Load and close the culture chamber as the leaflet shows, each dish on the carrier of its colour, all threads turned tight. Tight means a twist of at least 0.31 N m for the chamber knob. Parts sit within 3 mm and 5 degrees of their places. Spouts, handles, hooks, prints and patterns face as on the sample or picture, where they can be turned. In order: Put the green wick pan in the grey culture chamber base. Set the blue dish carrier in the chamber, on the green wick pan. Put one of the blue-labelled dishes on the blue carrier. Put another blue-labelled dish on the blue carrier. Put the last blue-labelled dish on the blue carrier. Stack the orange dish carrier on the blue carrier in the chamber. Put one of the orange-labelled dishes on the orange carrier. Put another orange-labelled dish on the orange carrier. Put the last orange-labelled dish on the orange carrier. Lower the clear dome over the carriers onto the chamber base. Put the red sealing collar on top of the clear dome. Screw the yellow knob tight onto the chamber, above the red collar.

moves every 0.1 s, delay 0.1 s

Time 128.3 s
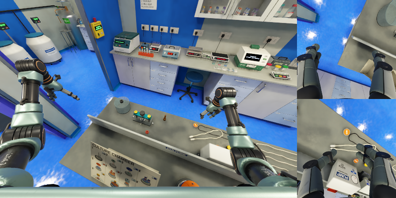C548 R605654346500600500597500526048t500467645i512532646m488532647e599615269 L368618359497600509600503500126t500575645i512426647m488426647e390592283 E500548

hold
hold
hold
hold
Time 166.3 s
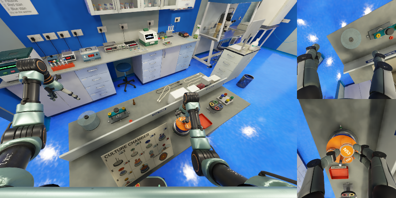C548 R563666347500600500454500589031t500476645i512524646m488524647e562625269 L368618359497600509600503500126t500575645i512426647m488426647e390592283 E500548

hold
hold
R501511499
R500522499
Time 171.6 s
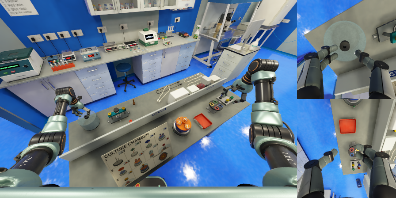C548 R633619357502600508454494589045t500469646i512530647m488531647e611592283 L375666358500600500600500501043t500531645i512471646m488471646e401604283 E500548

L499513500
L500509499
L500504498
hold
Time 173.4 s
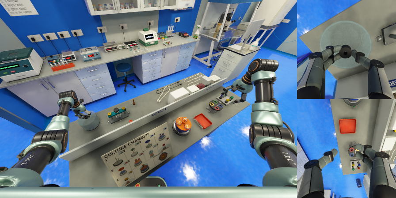C548 R633619357502600508454494589045t500469646i512530647m488531647e611592282 L374673358500600500600500501022t500520645i512480646m488481646e403604284 E500548

L503464500
L510454502
L519451505
L527452508
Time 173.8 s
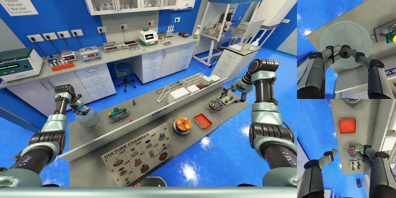C548 R633619357502600508454494589045t500469646i512530647m488531647e611592282 L378658359500600500600500501022t500519645i512480646m488480646e401604283 E500548

L532457510
L537465513499501500500
L542469515
L546477515500501500500
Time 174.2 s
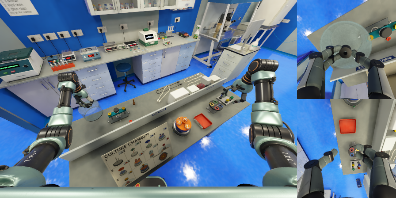C548 R633619357502600508454494589045t500469646i512530647m488531647e611592283 L392641365500600500600500500022t500519645i512480646m488480646e406603288 E500548

L548482515501501500500
L550486516502501500500
L548488516503500500500
L549489516501500499500
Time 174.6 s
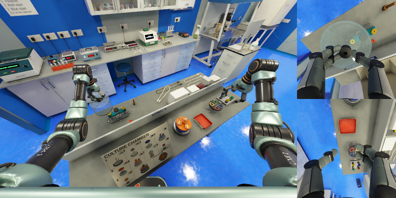C548 R633619357502600508454494589045t500469646i512530647m488531647e611592282 L413634372499600502600501499022t500519645i512480646m488480646e420602295 E500548

L547490516498501499500
L542491514
L537492512
L531493510
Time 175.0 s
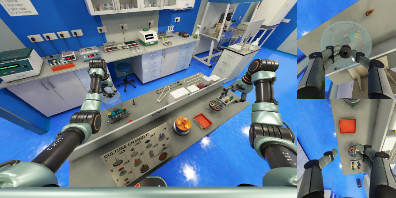C548 R633619357502600508454494589045t500469646i512530647m488531647e610592282 L433631379500600500600500498022t500519645i512480646m488480646e434596302 E500548

L524494507
L513496503
hold
hold
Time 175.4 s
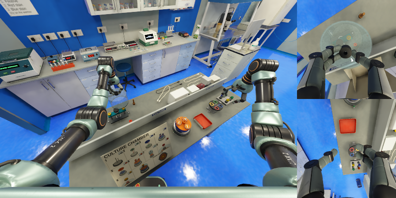C548 R633619357502600508454494589045t500469646i512530647m488531647e610592282 L442629382500600500600500498022t500519645i512480646m488480646e441592305 E500548

hold
hold
hold
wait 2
L498498498 B499499497
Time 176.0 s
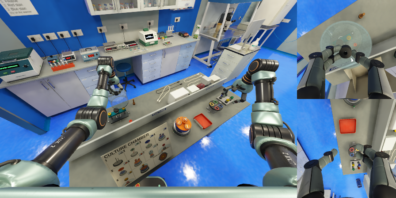C548 R633619357502600508454494589045t500469646i512530647m488531647e610592282 L442629382500600500600500498022t500519645i512480646m488480646e441592305 E500548

B497498489
B494496477
B490494464
R502499496501500500500 L503497496 B487492454
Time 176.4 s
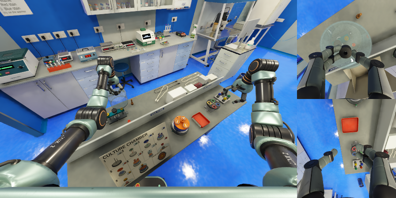C548 R633619357502600507454494589045t500469646i512530647m488531647e612592281 L442629382500600500600500498022t500519645i512480646m488480646e442592304 E500548

Lt500487495i500512495 B484490445
B482488437
B480488431
B479488425
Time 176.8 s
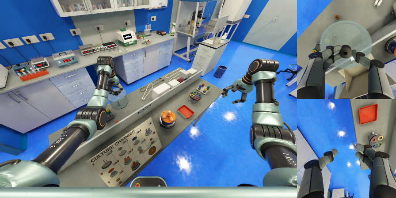C548 R632619357502600508454494589045t500469646i512530647m488531647e611593281 L441629382500600500600500498022t500520645i512480646m488481646e441593304 E500548

B478487423
R499498497 L499498497500500500500 B478487425
B479487426
B480488430
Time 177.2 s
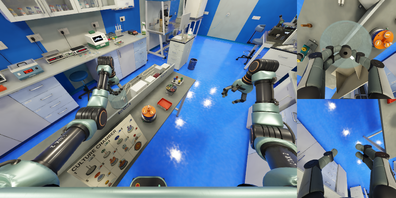C548 R633619357502600508454494589045t500469646i512530647m488531647e611592281 L441629382500600500600500498022t500520645i512480646m488481646e441592304 E500548

L497498498 B482489436
B484491445
B487492453
B490494464
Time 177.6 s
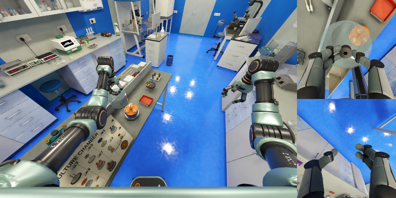C548 R632619357502600508454493589045t500469646i512530647m488531647e609592282 L441629382500600500600500498022t500520645i512480646m488481646e440592305 E500548

B494496475
B497498489
hold
hold
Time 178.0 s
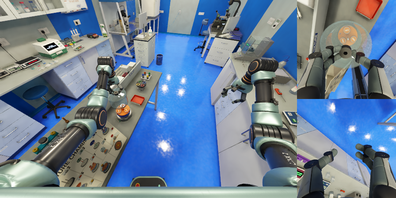C548 R632619358502600508454493589045t500469646i512530647m488531647e610593283 L441629383500600500600500498022t500520645i512480646m488481646e440592306 E500548

hold
hold
hold
hold
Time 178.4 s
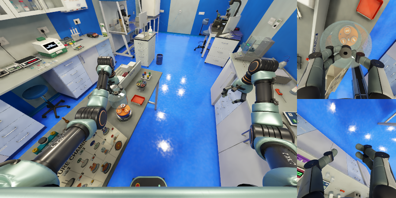C548 R633619357502600508454494589045t500469646i512530647m488531647e611592281 L441629382500600500600500498022t500520645i512480646m488481646e441592304 E500548

hold
hold
hold
L502500496
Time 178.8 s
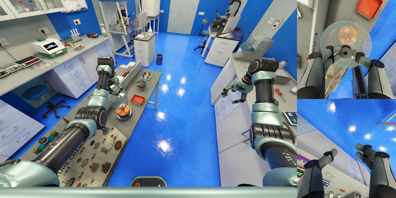C548 R633619357502600508454494589045t500469646i512530647m488531647e610592282 L441629382500600500600500498022t500520645i512480646m488481646e441592305 E500548

L506501494500499500500
L505501495
hold
L499499498
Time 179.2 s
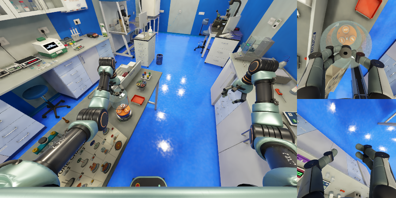C548 R633619357502600508454494589045t500469646i512530647m488531647e611592282 L443630381500600500600500499022t500520645i512480646m488481646e442594304 E500548

hold
L499501498
L501511500
L502521501
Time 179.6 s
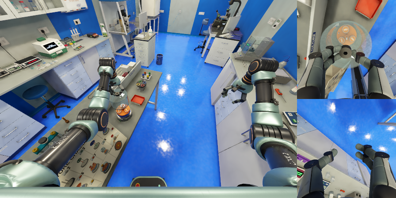C548 R633619357502600508454494589045t500469646i512530647m488531647e611592282 L443630381500600500600500499022t500520645i512480646m488481646e442594304 E500548

L501527500
L500528499
L499528498
L499528497
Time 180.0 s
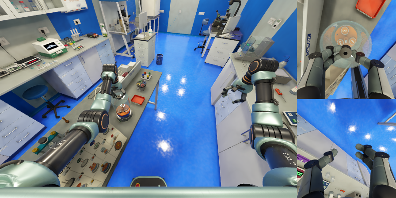C548 R633619357502600508454494589045t500469646i512530647m488531647e610592282 L444642382500600500600500499022t500520645i512480646m488481646e442596303 E500548

L499526498
L499522498
L499518498
L499513498
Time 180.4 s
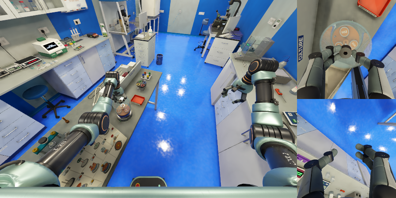C548 R633619357502600508454494589045t500469646i512530647m488531647e611592282 L444654382500600500600500499022t500520645i512480646m488481646e443597302 E500548

L499506498
hold
hold
hold
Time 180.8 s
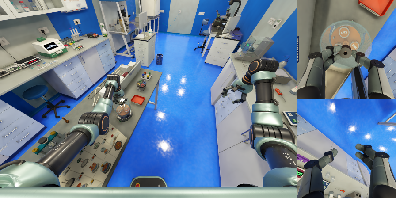C548 R633619357502600508454494589045t500469646i512530647m488531647e611592282 L444658382500600500600500499022t500520645i512480646m488481646e442598301 E500548

hold
hold
L499500498
L499503498
L499504498
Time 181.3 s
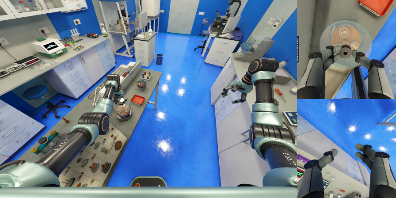C548 R633619357502600508454494589045t500469646i512530647m488531647e611592282 L444658382500600500600500499022t500520645i512480646m488481646e442598301 E500548

L499504498
L499503498
L499503498
L499503498
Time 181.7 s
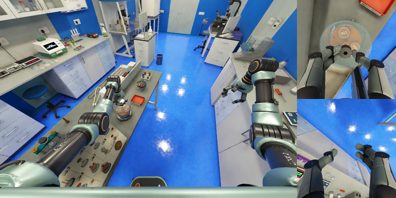C548 R633619357502600508454494589045t500469646i512530647m488531647e611592282 L444661382500600500600500499022t500520645i512480646m488481646e442597302 E500548

L500504498
L500504498
L499504498t500487496m500511496
L499503498
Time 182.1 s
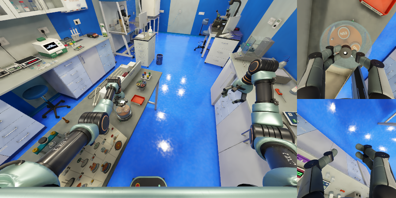C548 R633619357502600508454494589045t500469646i512530647m488531647e611592282 L444663382500600500600500499022t500520645i512480646m488481646e442597302 E500548

L499503498
L499503498
L499504498
L499504498
